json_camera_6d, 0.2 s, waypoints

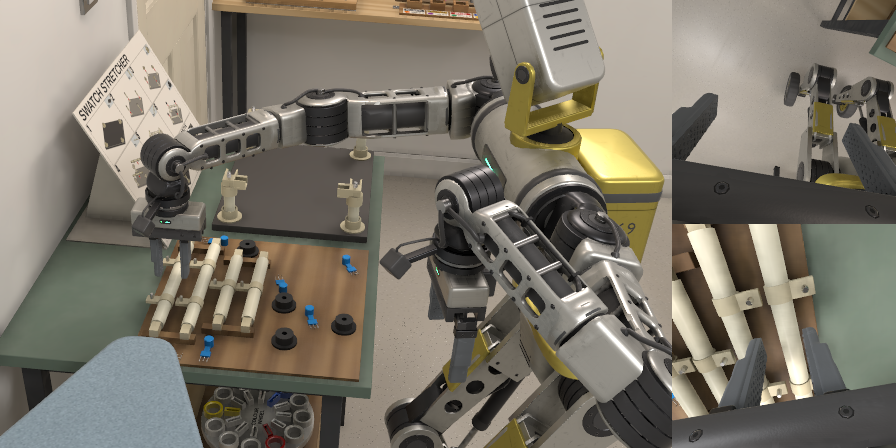R -274 74 1460, -5 85 53, -100 -8 3, 33. L 139 145 1095, -5 85 53, -11 -53 84, 110. Base. Camera 920, 5 -85 -53
{"right": {"position": [-0.274, 0.074, 1.460], "rotation": [-0.069, 0.523, -0.850, -0.996, -0.081, 0.031], "gripper": 0.033}, "left": {"position": [0.139, 0.145, 1.095], "rotation": [-0.992, 0.016, -0.123, -0.113, -0.534, 0.838], "gripper": 0.110}, "base": [0.000, 0.000, 0.000]}

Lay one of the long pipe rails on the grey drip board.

{"right": {"position": [-0.276, 0.073, 1.461], "rotation": [-0.070, 0.523, -0.850, -0.996, -0.081, 0.032], "gripper": 0.033}, "left": {"position": [0.139, 0.145, 1.095], "rotation": [-0.992, 0.016, -0.123, -0.113, -0.534, 0.838], "gripper": 0.110}, "base": [0.000, 0.000, 0.000]}
